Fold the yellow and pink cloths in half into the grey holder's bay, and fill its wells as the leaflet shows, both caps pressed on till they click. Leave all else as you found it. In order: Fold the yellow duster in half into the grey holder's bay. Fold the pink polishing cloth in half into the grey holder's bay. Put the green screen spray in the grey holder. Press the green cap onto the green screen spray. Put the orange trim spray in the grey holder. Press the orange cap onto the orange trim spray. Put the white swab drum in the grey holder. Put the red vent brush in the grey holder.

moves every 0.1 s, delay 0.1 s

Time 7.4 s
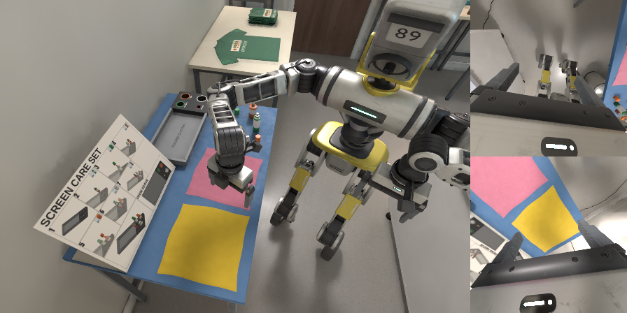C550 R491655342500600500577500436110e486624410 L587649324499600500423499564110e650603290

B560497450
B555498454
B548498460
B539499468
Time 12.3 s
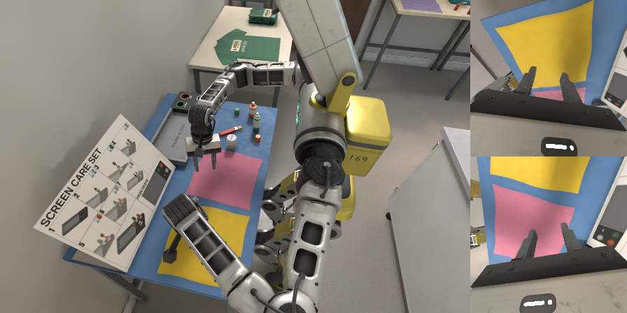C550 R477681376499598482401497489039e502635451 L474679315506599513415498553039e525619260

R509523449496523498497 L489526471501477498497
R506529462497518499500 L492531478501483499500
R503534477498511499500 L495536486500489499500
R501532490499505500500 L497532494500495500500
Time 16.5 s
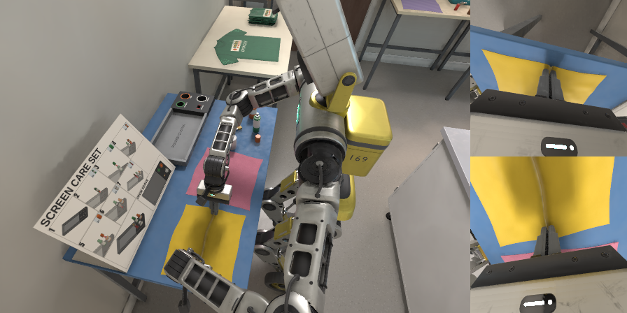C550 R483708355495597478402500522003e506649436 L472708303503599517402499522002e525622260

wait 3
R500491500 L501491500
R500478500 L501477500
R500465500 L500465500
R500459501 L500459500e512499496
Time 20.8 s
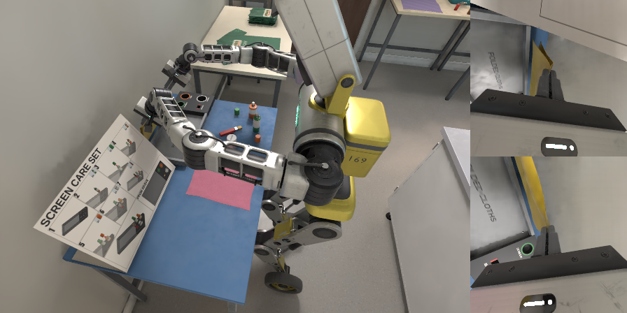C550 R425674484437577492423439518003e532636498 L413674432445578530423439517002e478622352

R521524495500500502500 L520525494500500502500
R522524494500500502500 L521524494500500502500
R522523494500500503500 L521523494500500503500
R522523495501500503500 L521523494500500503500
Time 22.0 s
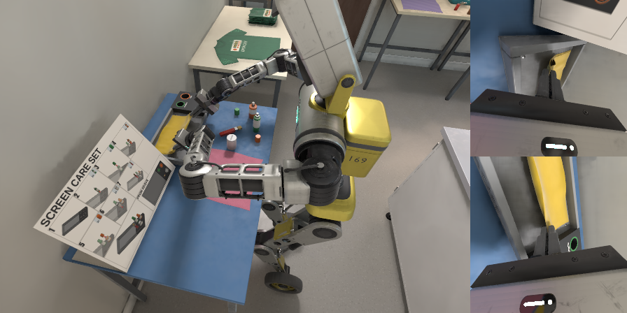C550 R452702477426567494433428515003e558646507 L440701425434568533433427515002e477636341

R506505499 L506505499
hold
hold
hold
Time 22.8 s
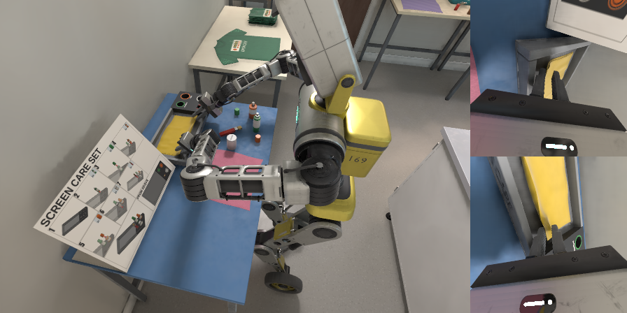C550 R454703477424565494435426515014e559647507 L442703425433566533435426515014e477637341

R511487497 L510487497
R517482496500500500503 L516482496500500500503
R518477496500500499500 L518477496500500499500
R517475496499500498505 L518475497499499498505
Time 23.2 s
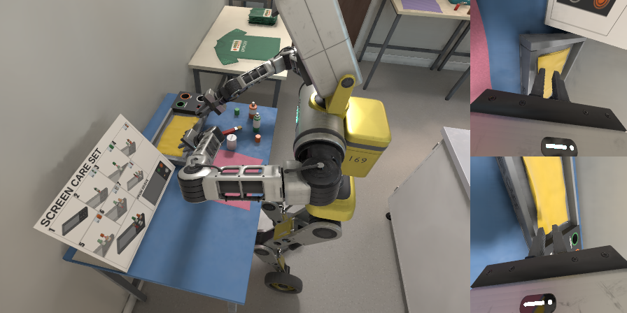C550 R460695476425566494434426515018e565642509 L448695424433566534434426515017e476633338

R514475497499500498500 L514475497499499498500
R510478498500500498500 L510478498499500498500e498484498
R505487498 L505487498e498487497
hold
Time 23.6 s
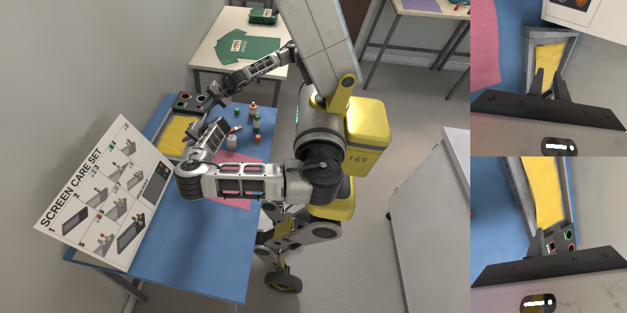C550 R465686475426567494433428515021e568637511 L453686422434568533433428516021e475627337

hold
hold
R510493490499500496504 L510493491499500496504
R522486479498500492500 L522486480499500492500
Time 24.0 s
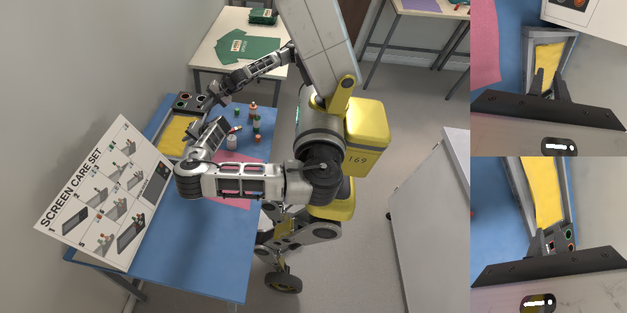C550 R468684471429571493429431516025e568637511 L456684420438571532430431516021e475626336

R531481470498500490500 L530482469498500489500
R535482464497500486504 L534482462497500486508
R536490457497501482500e479502497 L535489456496500483500
R536499450498501478503e461509492 L533499450494500479511
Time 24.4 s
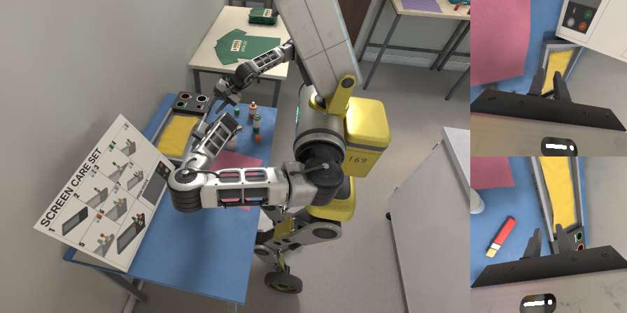C550 R481678457444582491418446519029e565635511 L469678405452583529418446519029e475620321

R533509446499501474500 L529510447494500475500
R530517445499501473504 L526517446494500474504
R528522445499502473500 L524522447494500474500
R526526450499502475500 L523526451494500475500
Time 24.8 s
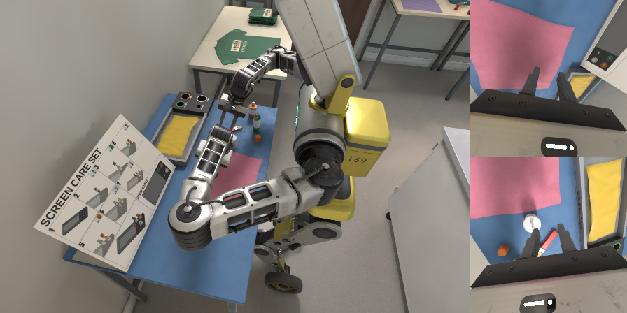C550 R495684433479597490404482521036e541644501 L481684382486597521404481522036e481621299

R519532465500501482500 L516533465496500482500e514511474
R511537480500500490500 L509538480497500490500
R505534492499500496500 L505534492
R501526498 L501526497
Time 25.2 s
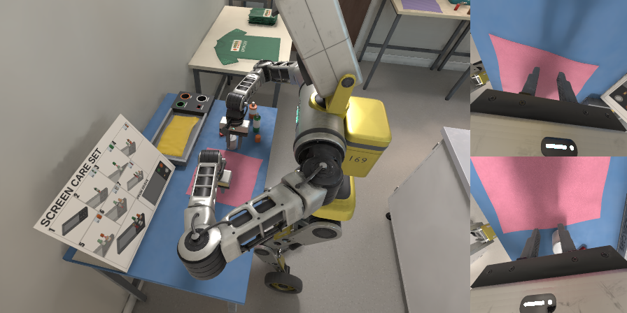C550 R501699423498599490403500522036e534652493 L485699371504599517403500523036e485627292

R500514500500500500500 L500515499
R500505500
hold
L500500501
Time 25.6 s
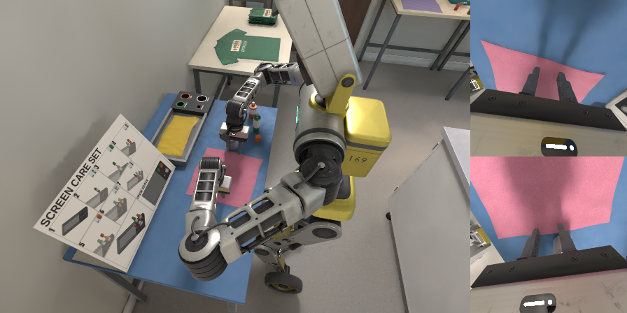C550 R501703423498599490403500522036e535654492 L486703371503599517403500523036e485629293

L500500501500500499500
L500500500
hold
R500501500 L500501500
R500505500 L500506500
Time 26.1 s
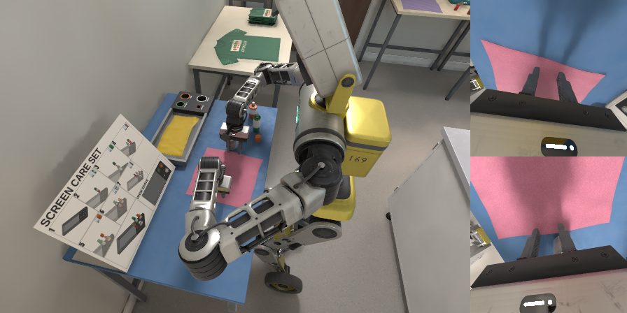C550 R501703423498599490403500522036e535654492 L485703371504598517403500523036e485629293

R500510500 L501511500
R500513500 L501513500
R500512500 L500512499
R500507500 L500507499
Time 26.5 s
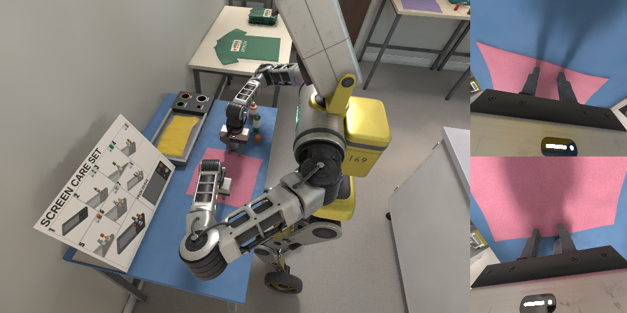C550 R501707423498599490403500522036e536656492 L486707371504598517403500523036e485632293

hold
L500504499500499500500
hold
hold
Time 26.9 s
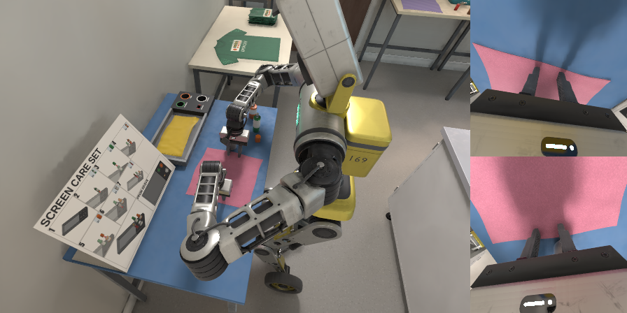C550 R501708423498599490403500522036e536656492 L486708371503598517402499522035e486632293

hold
R500502500500500500493 L500503500500500500493
hold
L500503499
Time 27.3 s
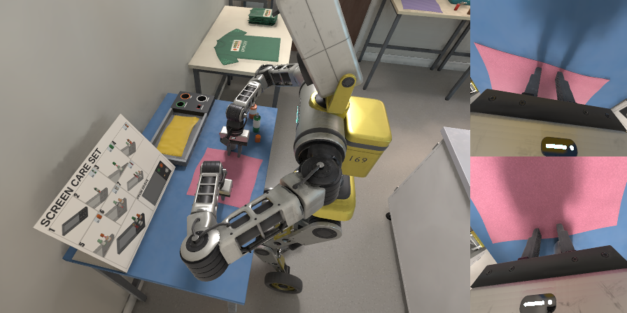C550 R501708423498599490403500522029e536656492 L486708371503598517403499522029e486632293

R500502501500500500497
hold
hold
R500503500500500500493 L500503499499500499490
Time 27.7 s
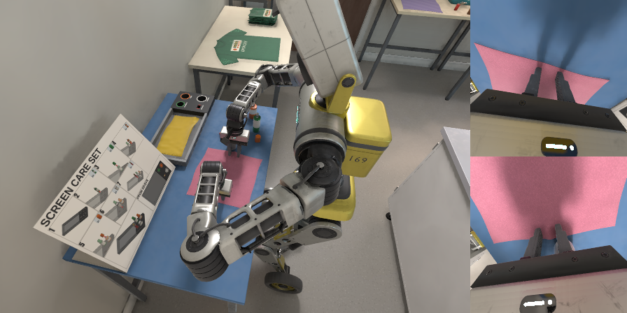C550 R501708423497599490402500522027e536656492 L486708371503598517403499522029e486632293

hold
hold
hold
R499503501500500499492 L501503499500500500492
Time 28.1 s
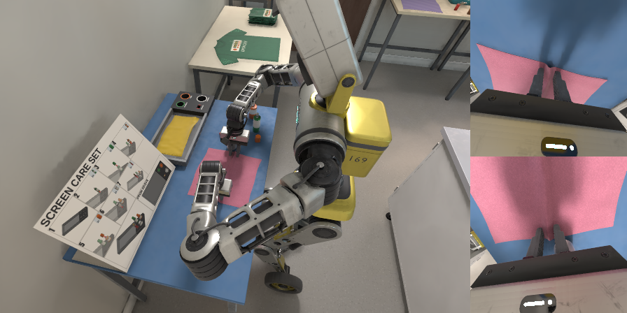C550 R501708423497599490402500522021e536656492 L486708371504598517403500522020e485632293

hold
R500503501500500500497
R500503501500500500495 L500503499500499499495
hold
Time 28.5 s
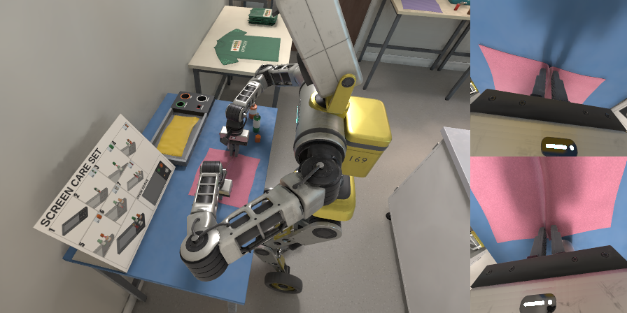C550 R501708423498599489402500522007e536656492 L486708371504598517402500522006e486632293

R500503501500500500497 L500503499499500500497
hold
R500503501501500500504 L500503499500500500505
R500503501501500500495 L500503499500500499495
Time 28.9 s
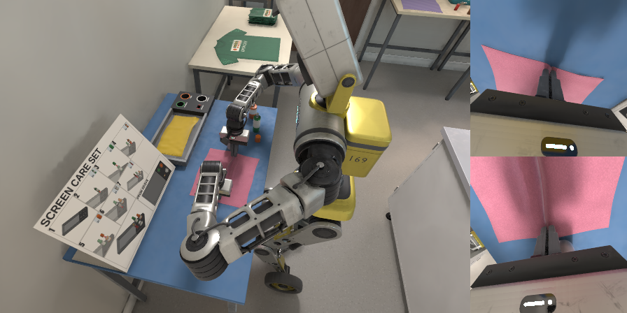C550 R501708423497599490402500522004e536656492 L486708371503598517402499522004e486632293

hold
hold
hold
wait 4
R500491501 L501492499
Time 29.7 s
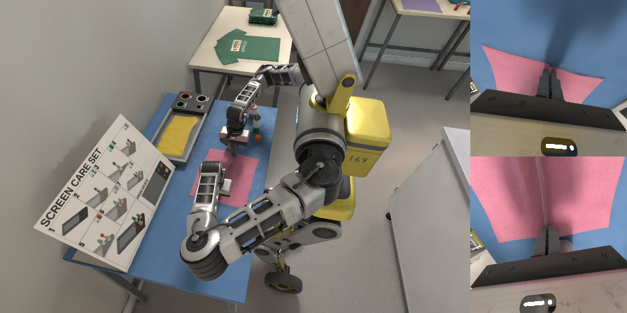C550 R501708423497599490402499522003e536656492 L486708371504598517403500522002e486632293

R500478501 L500478499
R500466500 L499466500
R500459500 L500460500e500478495
R500457500500500499500 L500458500e500476496
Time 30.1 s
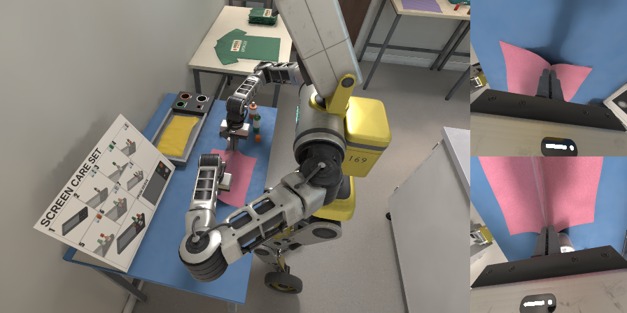C550 R501694423497599490402499522003e533651493 L486694371504598517402500522002e486625291

R500457500 L500457500
R500458500 L500457500
R500458501e487470502 L500458501
R498458504500500500500e490460506 L499458505500500501500
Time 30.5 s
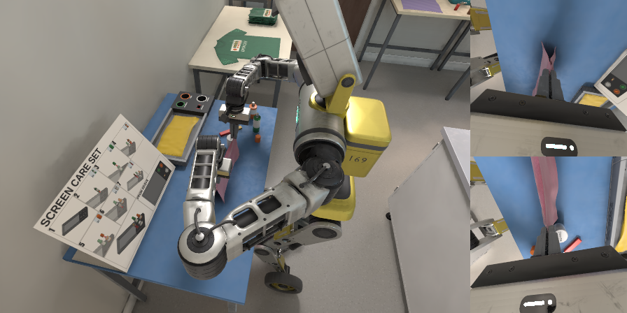C550 R501675423498599490402500522003e527641493 L486675371504598517402500522002e486616290

R495458509500500501500e496460508 L496459510
R490463519501500503500e505469511 L491464519501500503500
R485471530501500505500e517473517 L487471529501500505500
R480482539501500506500e526480521 L483481538501500506500
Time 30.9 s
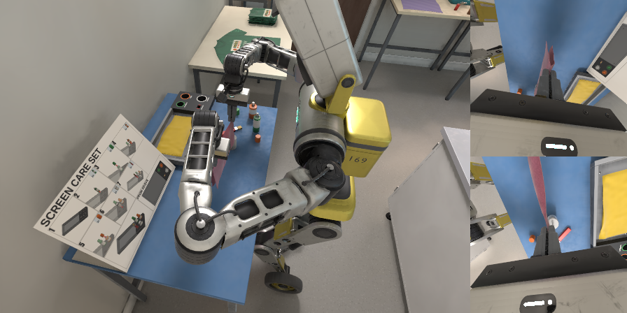C550 R496659431493599491403495522003e530626499 L482659379499598518403495522002e483608298

R477491544502500507500 L480491544502500507500
R476496546502500507500 L479497546502500508500
R476498547502500508500 L479499546502500508500
R476499547502500508500 L478499547502500508500
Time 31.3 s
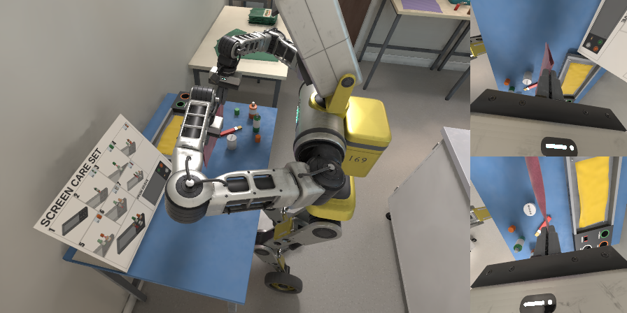C550 R486656451482598493404484522003e542624506 L473656399489597520404485522002e477605316

R474499546502500508500 L476500546502500508500
R469499543502501508500 L471500542503500509500
R464499538503501509500 L465500537503500509500e501497532
R457500529503500509500 L458500529503500509500e501500527
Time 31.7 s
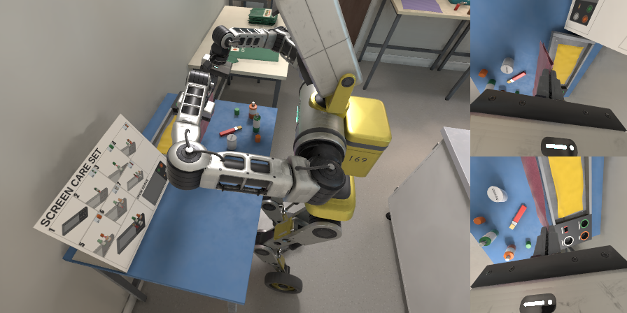C550 R472656470471596496406472522003e547624508 L461656418478595522406473521002e476604334

R452500521502500509500 L452500521503500510500e500505520
R449503515502500509500 L448504515503500510500e500508516
R448507512503500510500 L447509512502500510500e500511517
R449514510503500510500 L449515510502500510500e500514516
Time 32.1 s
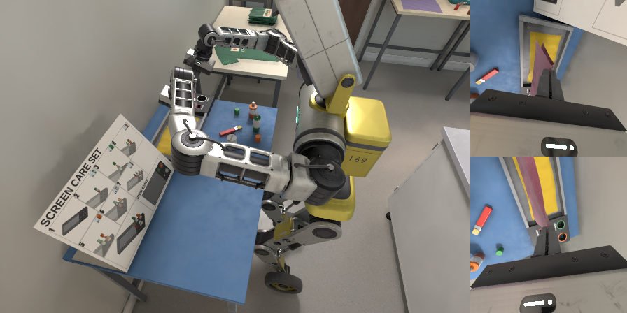C550 R451657478459591499411460520003e538626504 L439657426465590525411460520002e477607342

R452519509502500511500 L451519509503500511500
R455518508502500511500 L453518509503500511500
R458513508502500510500 L456514509502500510500
R461511507502500508500 L461512507502500509500
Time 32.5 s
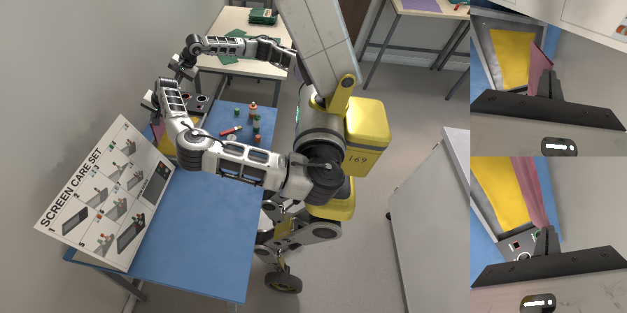C550 R431664483446584501418446519003e530630498 L419664430453583529417447518002e478614351

R468512505502500507500 L467513505502500508500
R486518501502500506500 L485520502501500506500
R505524497501500504500 L504526498500500504500
R516526494500500503500 L514527495500500503500
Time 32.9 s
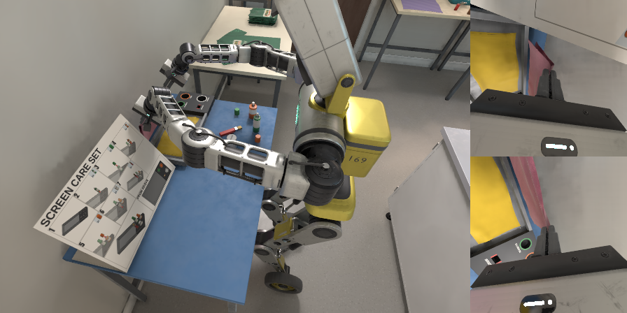C550 R424672485439579504422440517003e528634496 L413672432446578530422440517002e478620353

R519525494500500502500 L518525494500500502500
R520524494500500502500 L520525494500500502500
R521523495500500503500 L521524495501500503500
R521523495500500503500 L521523495501500503500
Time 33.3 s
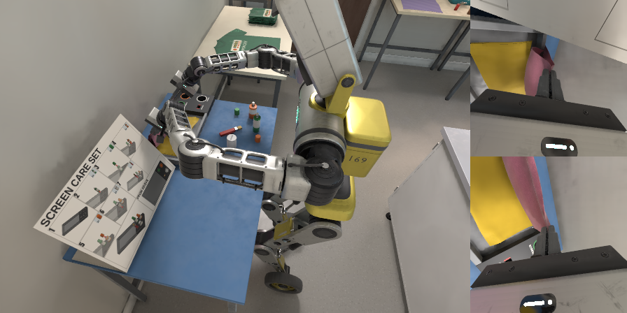C550 R433683482436577504425436517003e537639501 L421683430443576531425436517002e477623347

R522522495501500503500 L521522494500500503500
R522522495501500503500 L521522494500500503500
R522522495501500504500 L521521495501500504500
R521521495501500504500 L521520495501500504500
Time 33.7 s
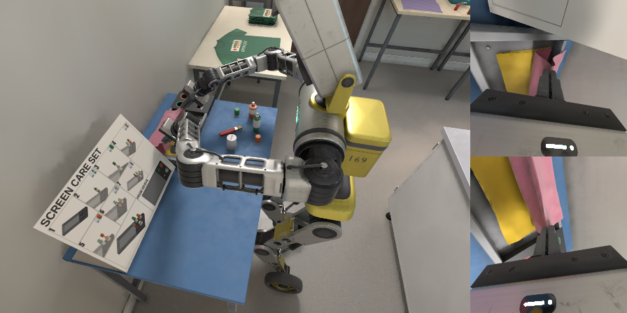C550 R443692480432573505428432516003e546643504 L431692427439573532428432516002e476627344

R520519495501500504500 L520519495501500504500
R518517496500500504500 L518517495501500504500
R516515497501500504500 L516515496501500505500
R514512497501500504500 L514512497500500504500
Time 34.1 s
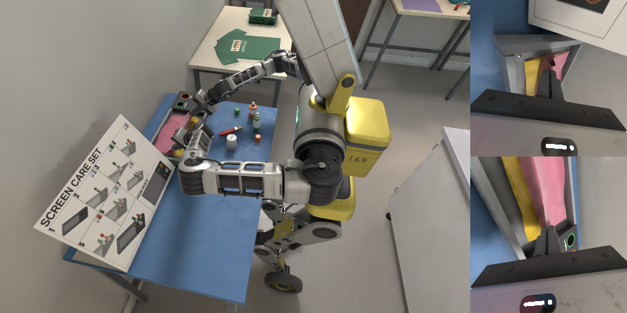C550 R451700478428569506433428515003e554646505 L439700425434568533433428515002e477633342

R511509498501500503500 L510509498500500503500
R506504499 L506505499
hold
hold
